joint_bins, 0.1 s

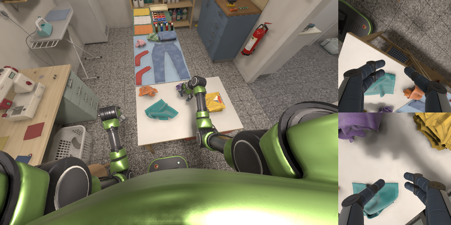R joints 6 15 89 30 -78 131, 604 -219 963, 0 0 -100, -72 -70 0, 41, tips 0 -30 145, 12 28 146, -12 28 146. L joints 7 -7 119 -10 -69 -153, 492 274 992, 13 -11 -99, 85 52 5, 41, tips 0 29 145, 12 -28 146, -12 -28 147. Torso joints 752. Base. Head -9 63. Camera 96 -9 1737, 45 -7 -89, -15 -99 0

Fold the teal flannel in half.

128 128 128 128 128 128 82 128 128 128 128 128 128 128 128 128 128 128 129 128 127 128 82 128 128 128 128 128 128 128 128 128 121 128 128 128 128 128
